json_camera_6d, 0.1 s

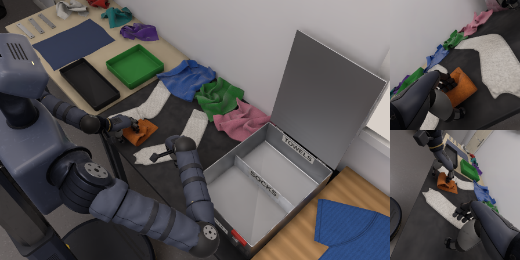R -80 104 1385, 2 61 79, -37 -73 57, 53, tips 15 13 124, 21 81 125, 4 81 125, -12 81 122, -27 82 109. L -277 24 1550, 14 52 84, -74 62 -27, 54, tips 15 -13 124, 21 -82 125, 4 -81 125, -12 -82 122, -28 -84 109. Base. Camera 2062, -1 -61 -79
{"right": {"position": [-0.080, 0.104, 1.385], "rotation": [-0.930, 0.301, -0.211, -0.367, -0.734, 0.572], "gripper": 0.053, "thumb": [0.015, 0.013, 0.124], "index": [0.021, 0.081, 0.125], "middle": [0.004, 0.081, 0.125], "ring": [-0.012, 0.081, 0.122], "little": [-0.027, 0.082, 0.109]}, "left": {"position": [-0.277, 0.024, 1.550], "rotation": [0.664, 0.585, -0.466, -0.735, 0.624, -0.265], "gripper": 0.054, "thumb": [0.015, -0.013, 0.124], "index": [0.021, -0.082, 0.125], "middle": [0.004, -0.081, 0.125], "ring": [-0.012, -0.082, 0.122], "little": [-0.028, -0.084, 0.109]}, "base": [0.000, 0.000, 0.000]}

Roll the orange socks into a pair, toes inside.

{"right": {"position": [-0.080, 0.103, 1.385], "rotation": [-0.930, 0.300, -0.211, -0.367, -0.734, 0.572], "gripper": 0.053, "thumb": [0.015, 0.013, 0.124], "index": [0.021, 0.081, 0.125], "middle": [0.004, 0.080, 0.125], "ring": [-0.012, 0.081, 0.121], "little": [-0.027, 0.082, 0.109]}, "left": {"position": [-0.276, 0.025, 1.552], "rotation": [0.664, 0.585, -0.466, -0.735, 0.624, -0.265], "gripper": 0.047, "thumb": [0.015, -0.018, 0.124], "index": [0.021, -0.077, 0.125], "middle": [0.004, -0.076, 0.125], "ring": [-0.012, -0.077, 0.122], "little": [-0.027, -0.080, 0.109]}, "base": [0.000, 0.000, 0.000]}
